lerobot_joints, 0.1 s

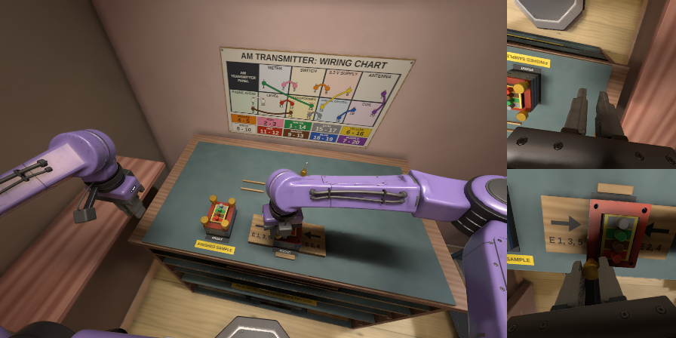R joints 94 31 79 117 -62 -96 -74, 386 -42 109, 0 0 -100, 16 -99 0, 23. L joints 135 90 53 131 -44 -119 76, 370 340 202, 0 0 -100, 10 100 0, 17. Torso joints 763. Base. Head 5 48. Camera 129 7 663, 67 6 -74, 9 -100 0
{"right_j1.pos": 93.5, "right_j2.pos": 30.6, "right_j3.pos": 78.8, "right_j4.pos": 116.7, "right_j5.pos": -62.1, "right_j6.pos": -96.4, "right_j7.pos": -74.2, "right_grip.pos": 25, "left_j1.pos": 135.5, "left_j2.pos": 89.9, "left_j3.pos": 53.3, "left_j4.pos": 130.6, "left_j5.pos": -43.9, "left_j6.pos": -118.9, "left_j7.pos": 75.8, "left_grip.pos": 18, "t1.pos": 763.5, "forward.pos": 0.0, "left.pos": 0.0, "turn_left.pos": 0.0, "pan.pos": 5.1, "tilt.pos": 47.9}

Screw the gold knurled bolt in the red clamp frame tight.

{"right_j1.pos": 99.1, "right_j2.pos": 29.4, "right_j3.pos": 73.7, "right_j4.pos": 116.7, "right_j5.pos": -61.0, "right_j6.pos": -90.6, "right_j7.pos": -36.0, "right_grip.pos": 0, "left_j1.pos": 135.5, "left_j2.pos": 89.8, "left_j3.pos": 53.3, "left_j4.pos": 130.6, "left_j5.pos": -43.8, "left_j6.pos": -118.9, "left_j7.pos": 75.7, "left_grip.pos": 18, "t1.pos": 762.9, "forward.pos": 0.0, "left.pos": 0.0, "turn_left.pos": 0.0, "pan.pos": 5.1, "tilt.pos": 47.9}
